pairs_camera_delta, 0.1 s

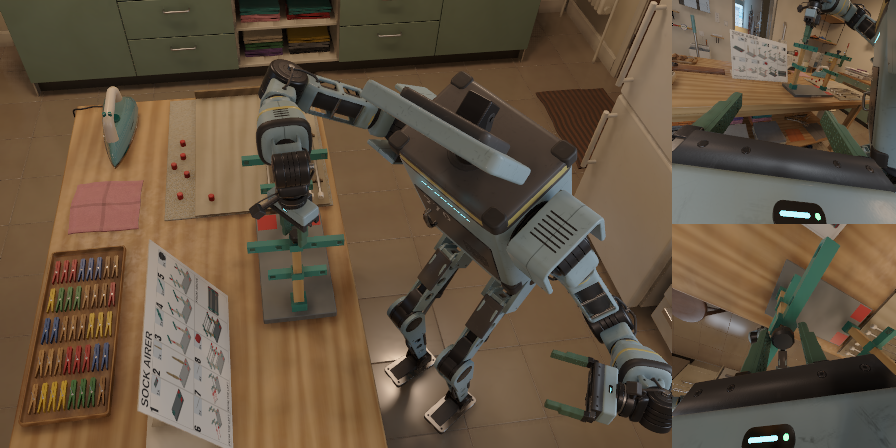R -93 25 1408, -1 65 76, -73 -53 44, 40. L 459 326 1313, -95 -25 20, 32 -71 63, 110. Base. Camera 1384, 2 -65 -76

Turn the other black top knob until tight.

R: position x=+0 y=+0 z=+0 rotation rx=+0.7 ry=-16.5 rz=-19.9 | L: position x=+0 y=+0 z=+0 | base forward=+0 left=+0 turn_left=+0.0
